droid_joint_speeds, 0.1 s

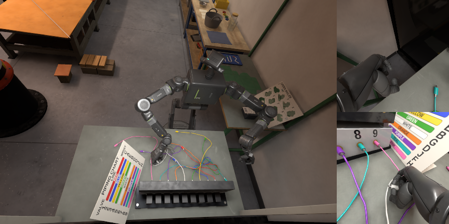R joints 84 54 -118 102 31 -66 143, 516 -340 849, 31 17 -93, 48 -88 0, 2, tips 13 34 107, 19 56 109, 6 46 62, -11 43 56, -22 42 51. L joints 90 50 -100 100 52 -85 139, 545 305 963, 31 -20 -93, -25 -96 12, 14, tips 17 -27 106, 17 -68 108, 6 -44 74, -10 -41 66, -21 -39 60. Torso joints 338. Base. Camera 862 -453 2057, -56 14 -81, 3 99 15

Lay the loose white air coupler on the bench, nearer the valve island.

[0.00, 0.00, 0.00, -0.01, 0.00, 0.00, 0.00, 0.97, 0.000, 0.000, 0.000, 0.004, 0.020, 0.001, 0.000, 0.000, 0.000, 0.000, 0.000, 0.000, 0.000, 0.000, 0.000, 0.00, -0.01, 0.00, -0.01, 0.00, 0.00, 0.00, 0.85, 0.000, 0.000, 0.000, 0.000, 0.000, 0.000, 0.000, 0.000, 0.000, 0.000, 0.000, 0.000, 0.000, 0.000, 0.000, 0.000, 0.000, 0.000, 0.00]
